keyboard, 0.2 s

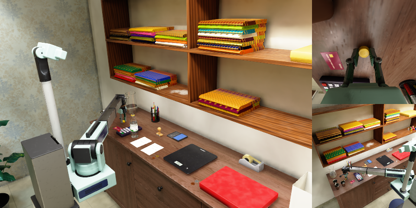R -368 1002 2244, 0 100 0, 68 0 73, 30. Base. Camera 1028, -2 35 93, 100 6 0

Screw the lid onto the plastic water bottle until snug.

> d3 r21 s10 q3 x15
